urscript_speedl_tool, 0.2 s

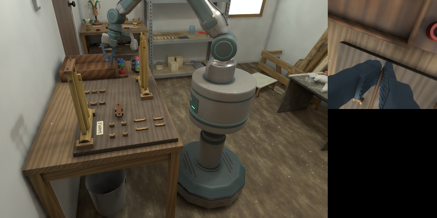R -305 471 1171, -24 96 -12, 94 27 22, 4. Base. Camera 1356, 1 56 83, 100 -2 0

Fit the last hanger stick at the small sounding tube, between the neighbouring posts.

speedl(in_tool([0.029, 0.196, -0.179, 0.06, 0.05, -0.02]), a=5)
rq_move(255)
set_base([0.000, 0.000, 0.00])
